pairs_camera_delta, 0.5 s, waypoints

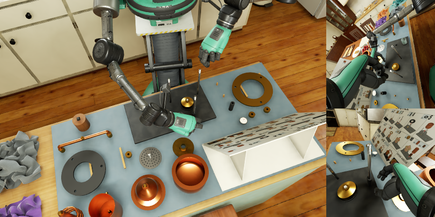R 109 50 969, 26 8 96, 92 28 -28, 30, tips 15 24 124, 23 70 125, 6 70 125, -10 40 66, -21 39 60. L 165 -182 894, 8 51 86, 66 -67 34, 10, tips 15 -34 124, 24 -59 126, 6 -59 125, -10 -43 56, -22 -41 51. Base. Camera 929, -7 -51 -85

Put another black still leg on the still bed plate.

R: position x=+0 y=+0 z=+0 grip=-1 thumb thumb_x=+0 thumb_y=-1 thumb_z=+0 index index_x=+0 index_y=+0 index_z=+0 middle middle_x=+0 middle_y=+0 middle_z=+0 ring ring_x=+0 ring_y=+0 ring_z=+0 little little_x=+0 little_y=+0 little_z=+0 | L: position x=-25 y=+2 z=+7 rotation rx=+0.2 ry=+0.6 rz=+1.0 grip=-10 thumb thumb_x=+1 thumb_y=-12 thumb_z=-3 index index_x=-1 index_y=+6 index_z=-2 middle middle_x=+0 middle_y=+6 middle_z=-3 ring ring_x=+0 ring_y=+0 ring_z=+0 little little_x=+0 little_y=+0 little_z=+0
